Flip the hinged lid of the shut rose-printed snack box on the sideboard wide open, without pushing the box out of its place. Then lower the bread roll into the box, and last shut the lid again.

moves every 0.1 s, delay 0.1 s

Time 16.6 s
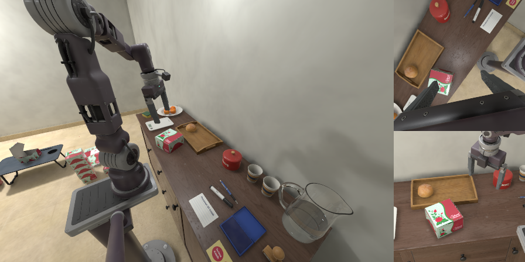C533 R455573390513599506480509402110e435490327

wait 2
R500499500500500499500
R500498501501500498500
R500497502502499496500
R501496503503499495500
R500495503504499493500e493500492
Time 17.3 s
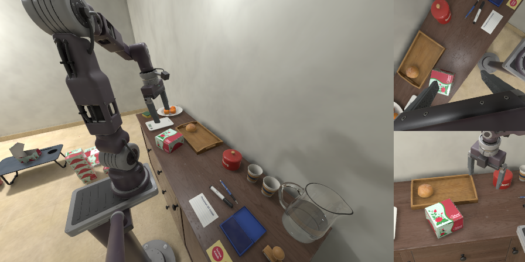C533 R455572390516598508481511402110e434490325

R500493504505498492500e490500491
R500491505505498490500e488501490
R498491507506498489500e487501491
R496491508506497488500e484501491
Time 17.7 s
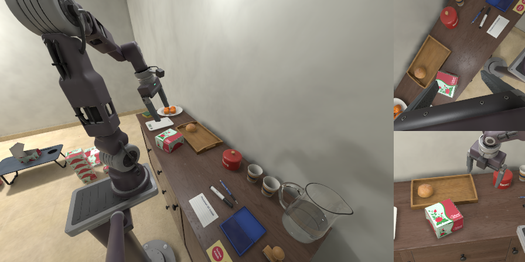C533 R455569392527595514485519403110e430490322

R495491509507496487500e481502492
R493491511507495485500e479503493
R490493512506495485500e477503496
R488496512505494485500e475504499
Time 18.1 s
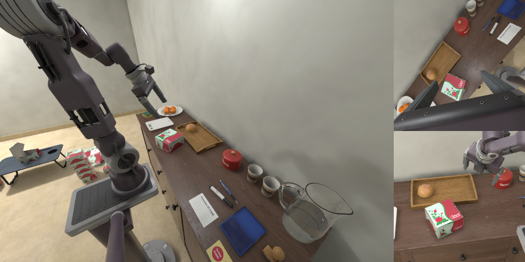C533 R453566396544587524495529405110e422491319

R486499513504494486500e474505502
R485503513503493486500e475506504
R484507513502492487500e475506507
R484511511500492489500e477506509
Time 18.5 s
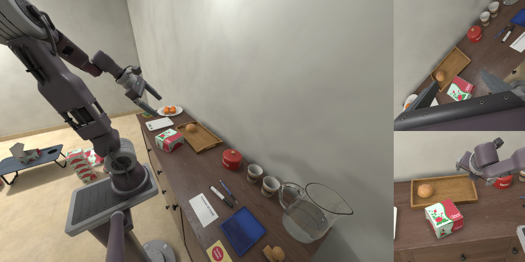C533 R448566401558575532508534406110e412493321

R484514511499492490500e480506512
R485517510499493492500e484506513
R486518508498493494500e487505513
R488518506497494496500e491504512
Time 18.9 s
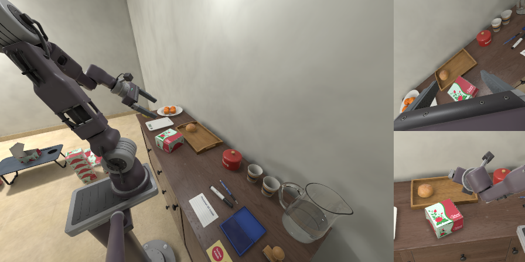C533 R442572405564567537522530407110e404496326

R490516504497495496500e493503511
R492514503498496497500e496502509
R494510502498497499500
R496506501499498500500
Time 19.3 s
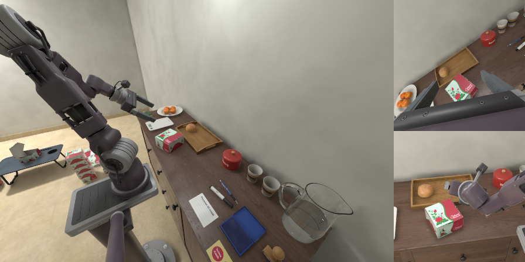C533 R438578406565565539529526408110e402497330

hold
hold
hold
R494521507503495491460
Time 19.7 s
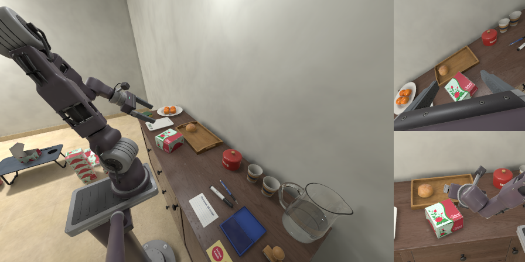C533 R438579406565565539530525408110e401497330

R487542513506490481460e411559505
R483555515507487476460e388595501
R482557514506487476460
R482557513506487476480
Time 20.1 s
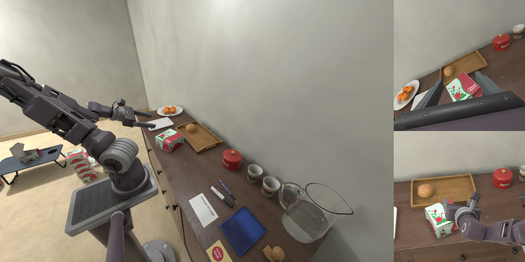C533 R432597412574541554550521416070e364529330

R482557513506487476500
R482556514506487477500e477600498
R483553514506488478500e495556531
R486536509504491487500e502518537
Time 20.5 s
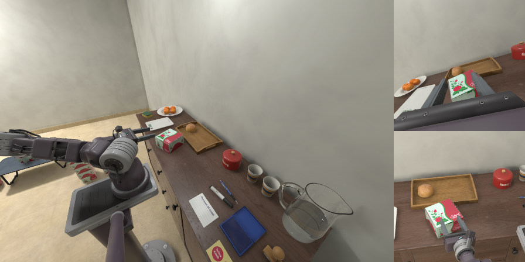C533 R426618417572511568568508427063e352570331

Re503501522
hold
R500499501499500500500
hold
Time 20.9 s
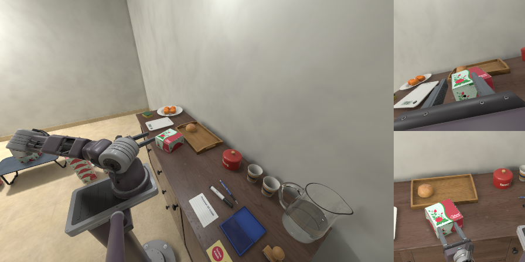C533 R424622418570507571571507430063e352570337

hold
hold
R510513514497500503500e505500526
R520525527495500505500e511500549
R521525526e514500551
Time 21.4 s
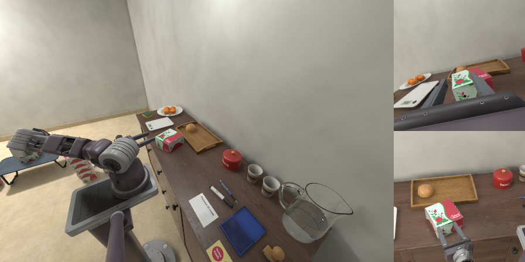C533 R426625421570510571571506430063e354570346

R513515515498500502500e511500534
R505508506e506499517
R502504503e503499509
hold
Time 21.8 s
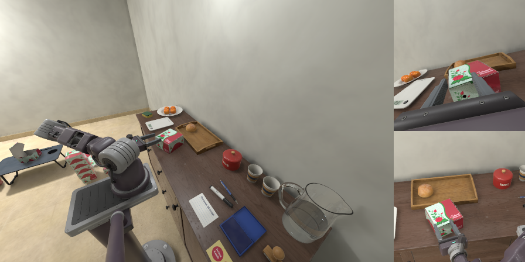C533 R431631427570513570570506429063e357570355

R500501500
hold
R500501500500500500496
hold
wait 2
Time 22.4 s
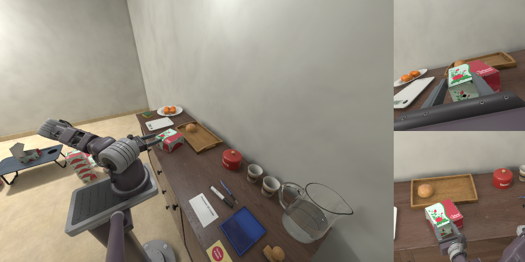C533 R431631427570513571570507429062e358571355

R500500499499500500496
hold
R500501500500500501496
R500501500500500501496
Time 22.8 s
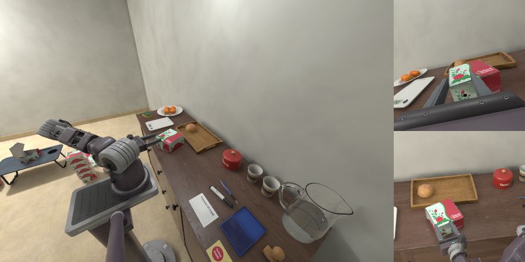C533 R431631427569513571571506429054e358570355

R500500500500500500497
hold
hold
R499498499500500500512
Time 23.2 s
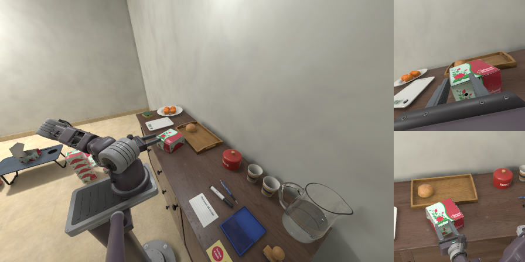C533 R431631427569513571571507429051e357570355

R498497498
R501497498500502499500
R504499499499504499500
R504500500499504499500
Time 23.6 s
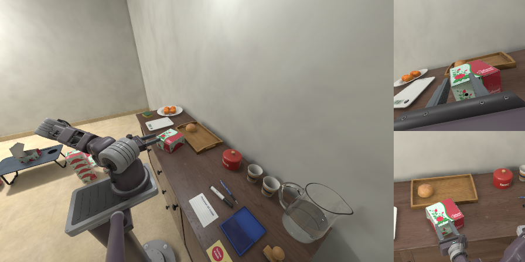C533 R431630426571513570570506428056e357569355

R502500500
R502501501
R503501502
R503502503
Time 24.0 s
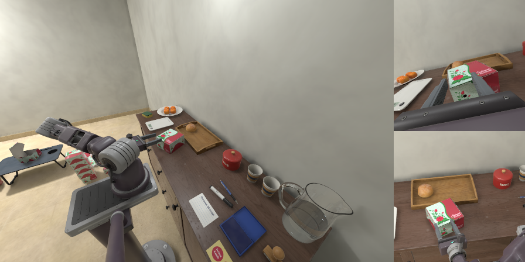C533 R432630427572513568568505427063e358570356

hold
hold
R500501500
R500501500500500501496
hold
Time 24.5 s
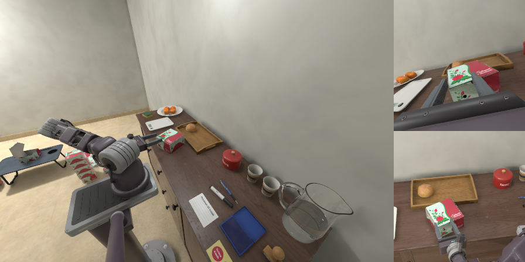C533 R433631427572513568568505427063e358570356

hold
hold
R500500500500500500496
hold
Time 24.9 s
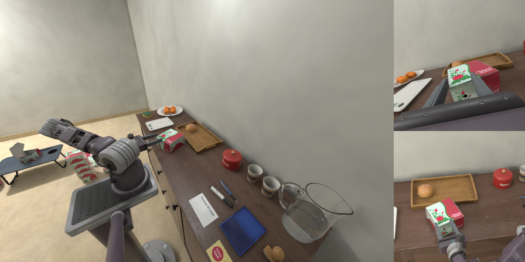C533 R433631427572514568568506427057e358570356

hold
hold
R500500499502500502496
R500500499504500503510
R500501499503500503506
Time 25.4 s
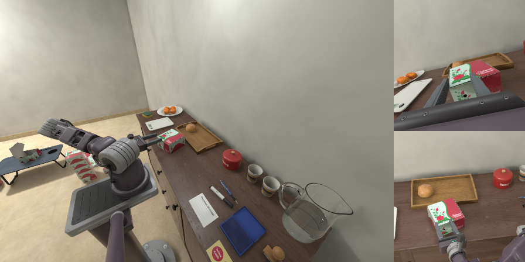C533 R433631427572513568568509427053e358571356

hold
hold
hold
hold
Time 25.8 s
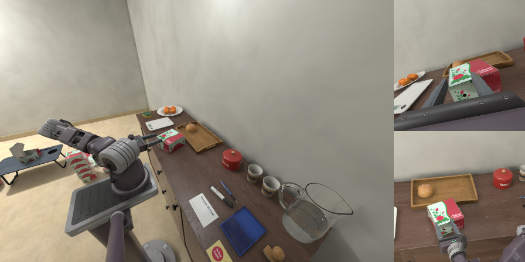C533 R433631427572513568568510427061e358570356

hold
R500500501498500498500
R499500501496500497500
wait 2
R501500500500500499500
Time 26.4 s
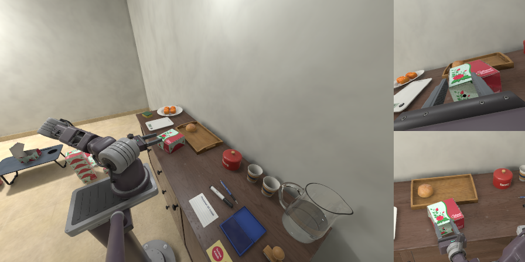C533 R433631427572514568568506427061e358570356

R501500500500500499496
R500500500
hold
hold
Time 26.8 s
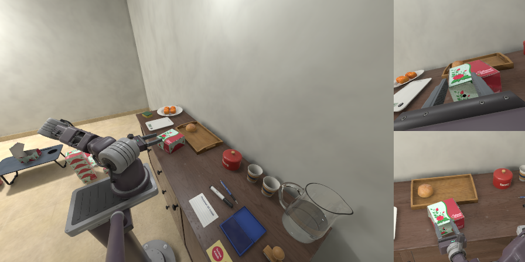C533 R433631427572513568568505427058e358570356

R500500500500500500496
hold
R500501500500500501496
R500500499503500503500
R500500499505500505497
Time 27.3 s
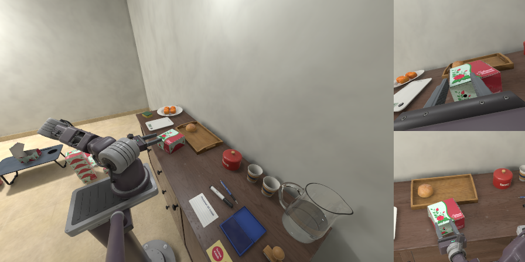C533 R433631427572513568568506427053e358570356

R501499499507501506500e501499501
R501498500507501506500e501498502
R501498500507501506500e501499501
R501497500508500506503
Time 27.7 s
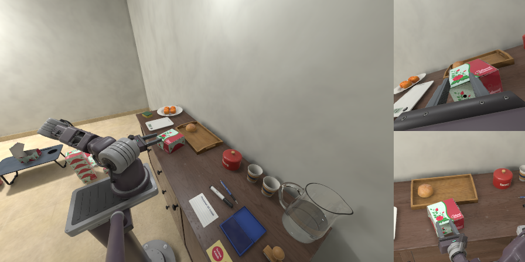C533 R433630427572513568566517427050e358570356

R501497499508501506500
R500498499507501506504
R500498499507502506500
R501498499507502506500e501499502
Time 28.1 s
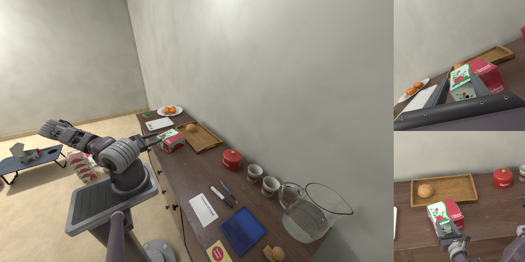C533 R433629427572512569564530429054e357570355

R501497500507502505500e501499502
R501497500507502505504e501499502
R501497500508502506500
R501498499507502506513
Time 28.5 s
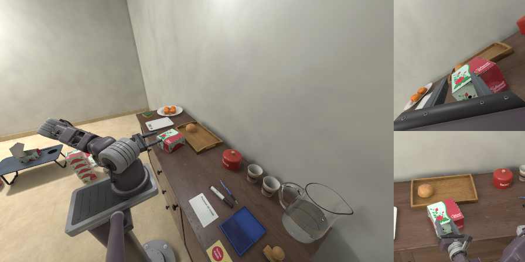C533 R433628427573510568559542431058e358570356

hold
R500500500502501501500
hold
hold
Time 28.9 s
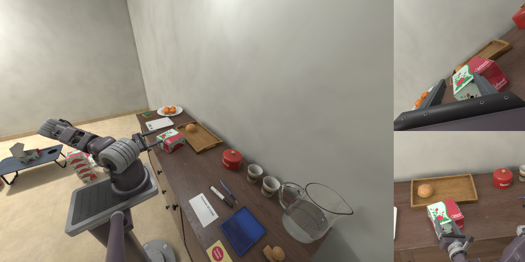C533 R434628426573509567556548432071e358570355

hold
R497502500490499493496
R494504500480498486500e499496498
R494506502474498482500e500496499
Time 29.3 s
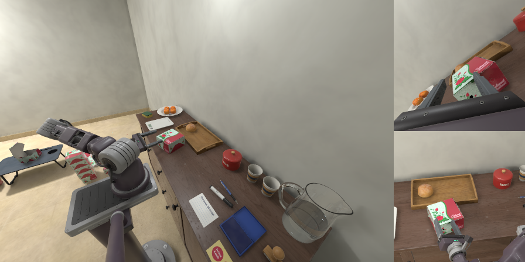C533 R433629426574511567560535428069e358569355

R496506503475498482496e501498501
R500505504483498488495
R501503503
R503501502499500499500
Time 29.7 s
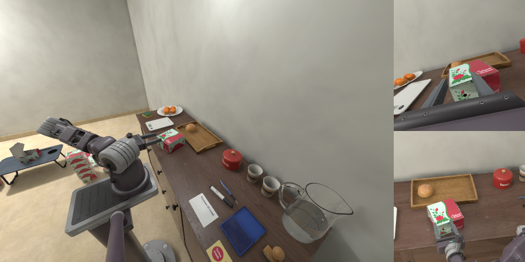C533 R432631428574515565565506424062e358569356

R502501502
R501502501
R500502501
R500502500
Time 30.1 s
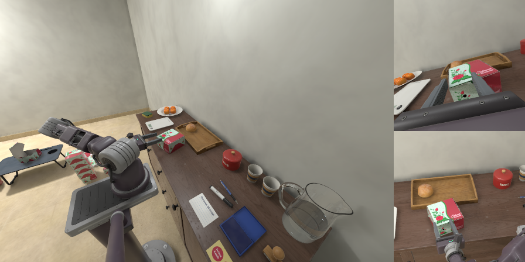C533 R433631428575514565565506424062e358570357

R500501500500500500496
hold
hold
hold
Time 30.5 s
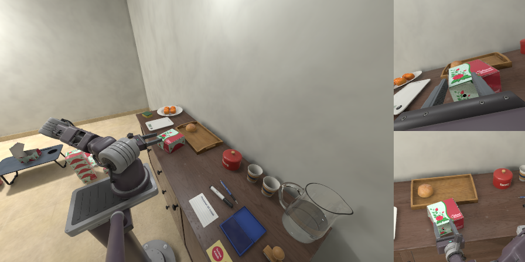C533 R433631428575514565565506424059e358570357

R500501500499500500495
hold
hold
hold
R500501500502500503496
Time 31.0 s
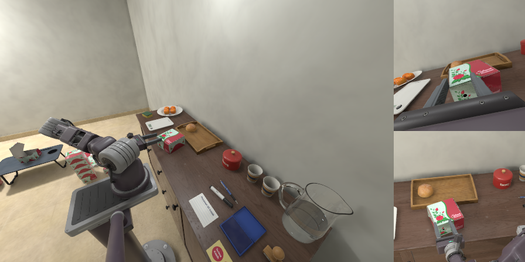C533 R432631428575514565565506424057e358570357

R501500499504500504510
R501500499503500504504
hold
hold
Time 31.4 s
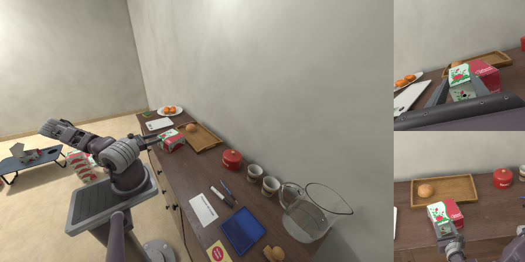C533 R433631428574515566565511425067e358570356

hold
hold
hold
R499500501499500498500
R499501501497500497500
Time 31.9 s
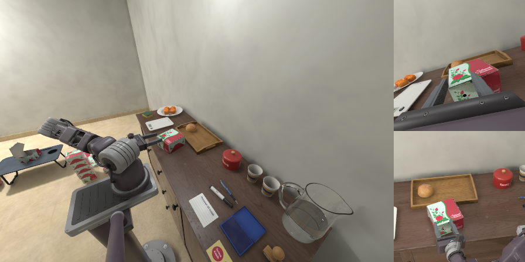C533 R433631428574515566565511425061e358570356

R500501500497500497500
R500501500
hold
R500501500
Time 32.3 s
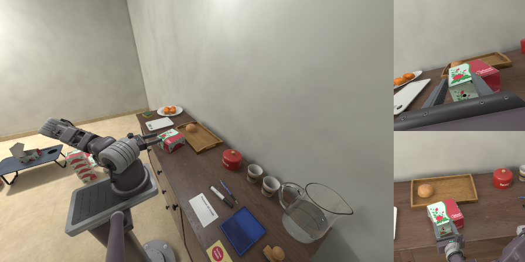C533 R433631428574514565565506424061e358570356

hold
R500501500499500500496
hold
hold
hold
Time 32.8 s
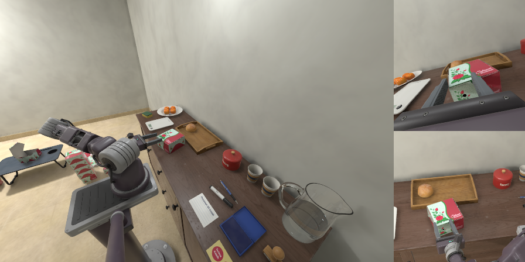C533 R433631428574514565565506424058e358570356

R500501500500500500496
hold
R500501500500500500496
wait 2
R500501500501500502500
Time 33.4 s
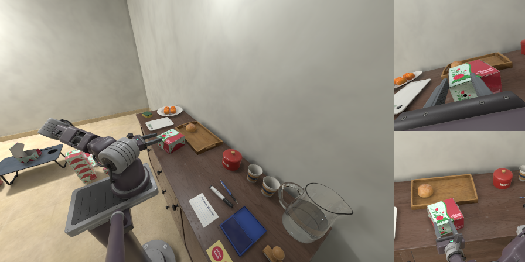C533 R433631428574514565565506424057e358571356

R500500499502500503500
R501500499504501504500
R501500500504501504506
R500500500502500503507
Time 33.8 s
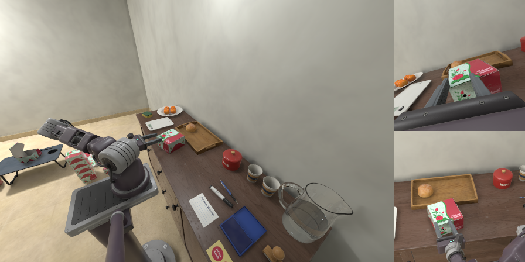C533 R433631428574514565564512424053e358571356

R500499500
R500499500500500500500
hold
hold
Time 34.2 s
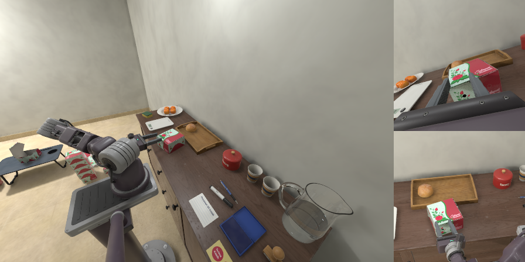C533 R433631428574515566564513425050e358570356

hold
R500500500500500500511
hold
R499499499
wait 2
R499500502496501497500
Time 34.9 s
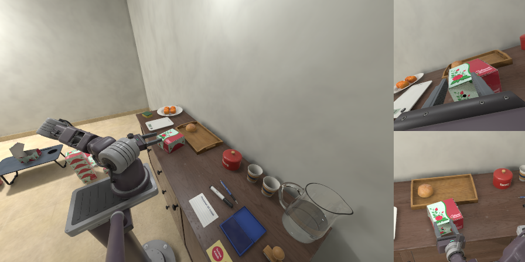C533 R433630428574515566564513425061e358570355

R498500504493501494500
R498500503494501494500
R499501502
R500502501
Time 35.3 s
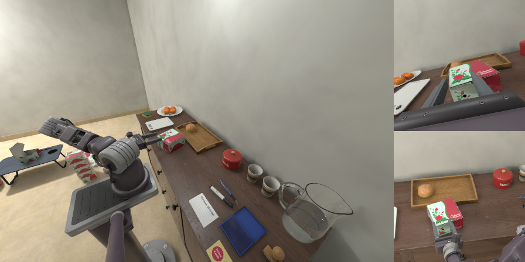C533 R432631429576514564564503423061e358570357

R501502500
hold
R500501500
hold
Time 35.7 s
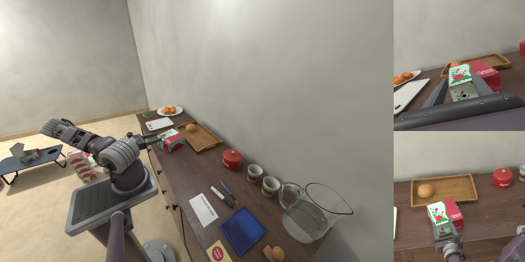C533 R432631429576514564564504423061e358570357

hold
hold
R500500500
R500499500
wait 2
R500500500
R500501499
hold
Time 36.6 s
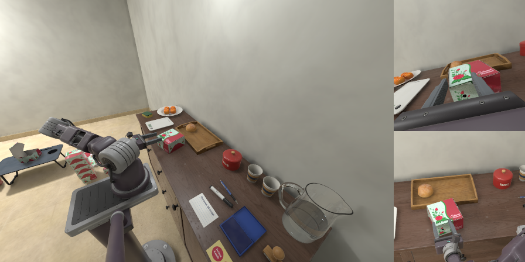C533 R432631429576514564564503423061e358570357

R500501500
hold
R500501500500500500496
hold
hold
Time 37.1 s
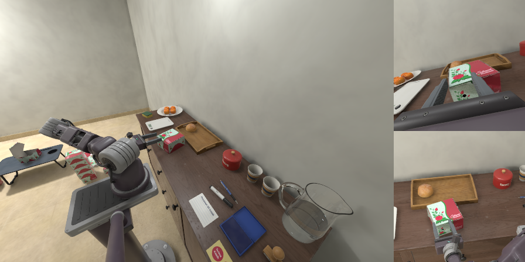C533 R432631429576514564564504423057e358570357

R500501500500500500496
R500500500501500501500
R500500500503500504496
R500499500503500504500
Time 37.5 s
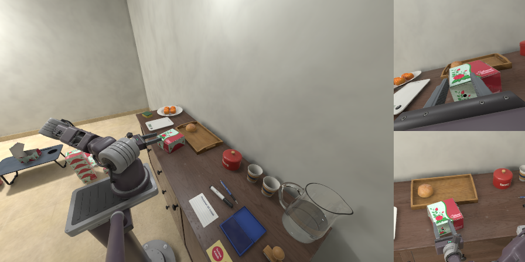C533 R432631429575514564564506423053e358571356

R500500500
R500500500501500501508
hold
hold
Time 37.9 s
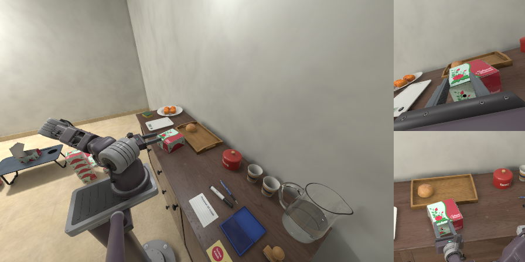C533 R432631429575514565564509424053e358570356

hold
hold
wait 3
R499499501497501498500
R499499502495502497500
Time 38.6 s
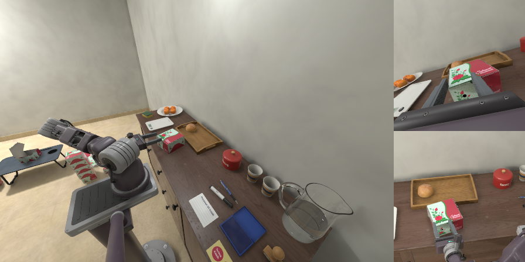C533 R432631429575514564564509424061e358570356

hold
R500501501
R500502500
R500503500
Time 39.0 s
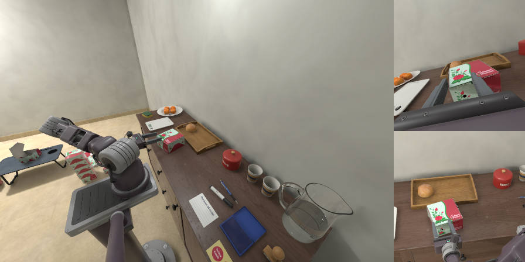C533 R432631429577515563563504422061e359569357

hold
R499502500
hold
R500502500499500500496
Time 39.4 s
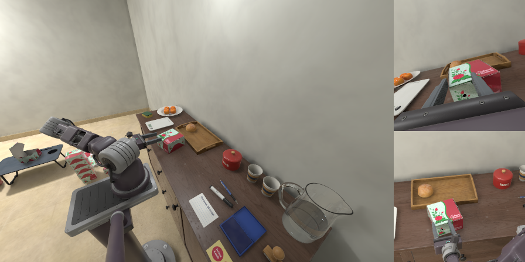C533 R432631429577515563563505422061e359570357

hold
hold
hold
R499502499499500500497
hold
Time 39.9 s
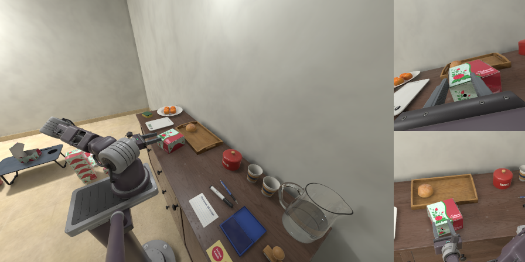C533 R432631429577515563563504422057e359570357

R500502500
hold
R500501500500500501500
R500500499501500502500
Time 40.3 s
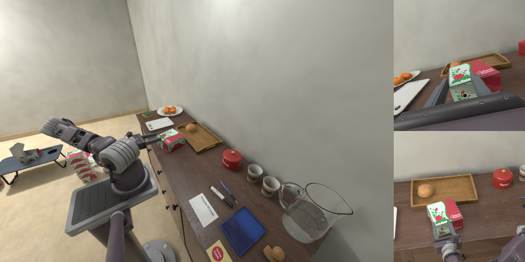C533 R432631430577514563563504422057e358570357

hold
R500500500
hold
hold
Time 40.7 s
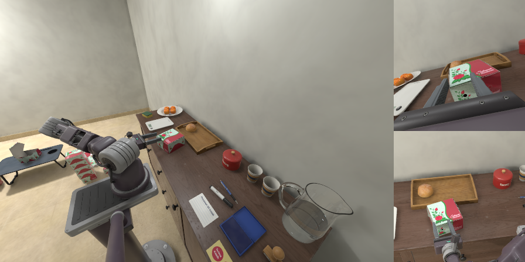C533 R432631429576515563563505422057e358570357

R500501500500499500500
R499501499500498500500
hold
hold
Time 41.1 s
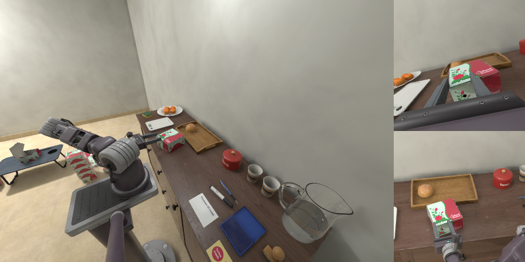C533 R432631429576514564564506423055e358570356

R500500500500500500507
R500499501
R500499501499501499500
hold
